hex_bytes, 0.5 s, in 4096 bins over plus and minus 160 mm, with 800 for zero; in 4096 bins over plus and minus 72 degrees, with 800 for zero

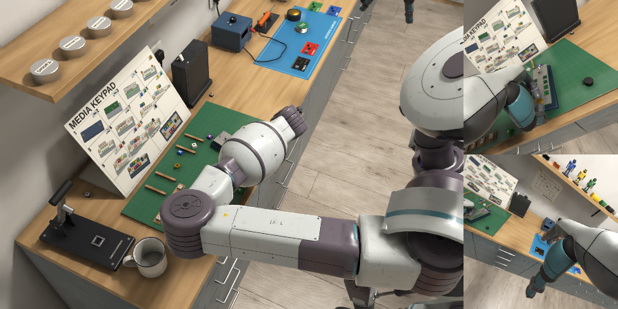R 486 692 1161, 0 100 0, -86 0 51, 119, tips 21 -14 152, 30 130 154, 6 130 155. L 71 1057 882, 0 100 0, 91 0 -41, 4, tips 24 -40 134, 27 -75 136, 9 -54 93. Camera 1097, 1 77 64, 100 -1 0

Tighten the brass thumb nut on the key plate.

8018008008008008000008008008008008008008008008008197E380D7FA805BF7FFF8097BB7E08048237E68008057A7
